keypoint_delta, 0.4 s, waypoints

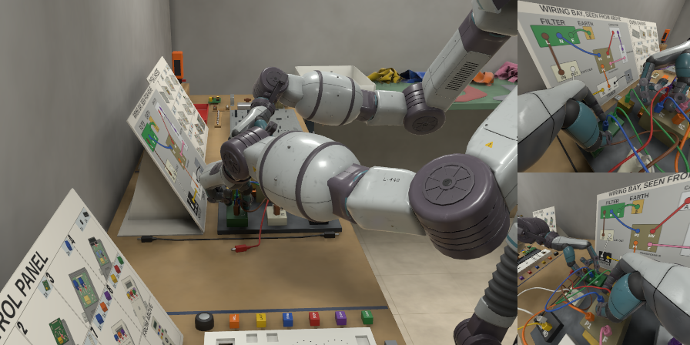R 5 486 1404, 35 73 -59, -91 12 -38, 13, tips 21 36 153, 23 82 155, 9 55 92. L -55 527 1276, 27 83 49, 89 -2 -46, 14, tips 21 -33 153, 23 -80 155, 9 -54 92. Base. Camera 582, 0 34 94, 100 0 0

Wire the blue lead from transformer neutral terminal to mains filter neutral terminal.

R500501499496501497504500501t500500500i500498500m500500500 L501501500497500502505500498t500496500i500500500m500500499 B500500500
